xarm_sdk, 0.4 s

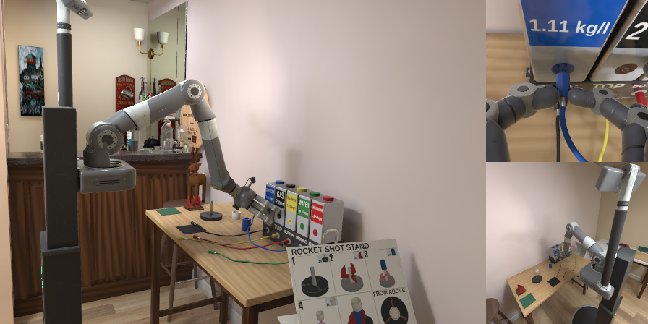R 759 -53 134, 80 -10 -59, -7 -99 8, 8, tips 0 -20 158, 30 94 177, 0 11 160, -30 95 177. Base. Camera -171 -1487 622, 48 86 -15, 87 -48 5
arm.set_servo_cartesian([758.8, -53.2, 134.0, 172.3, -53.4, 2.3])
arm.set_gripper_position(45)
arm.move_thumb(0.0, -20.4, 157.8)
arm.move_index(30.3, 94.3, 176.6)
arm.move_middle(0.0, 10.9, 160.4)
arm.move_ring(-30.3, 95.0, 176.6)
base.move(0.0, 0.0, 0.0)

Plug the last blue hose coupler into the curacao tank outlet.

arm.set_servo_cartesian([759.6, -54.3, 136.2, 171.1, -64.7, 4.7])
arm.set_gripper_position(0)
arm.move_thumb(0.0, -2.3, 145.7)
arm.move_index(30.3, 94.0, 176.8)
arm.move_middle(0.0, -15.9, 141.3)
arm.move_ring(-30.3, 94.9, 176.7)
base.move(-0.1, 0.0, 0.0)
